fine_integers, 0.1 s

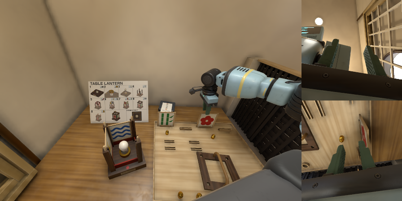R 486 -485 1035, -6 -14 -99, 96 -29 -1, 28. L 118 266 1051, 48 5 88, 4 100 -7, 52. Base. Camera 102 -26 1456, 78 -25 -57, -30 -95 0
48588,-48492,103456,24531,18152,-2001,2836,11820,26586,105111,-610,4984,-548,5157,0,0,0

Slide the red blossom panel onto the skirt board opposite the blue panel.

48173,-53173,102554,24815,17699,-2129,2837,11836,26589,105068,-614,4997,-547,5157,-13,26,0
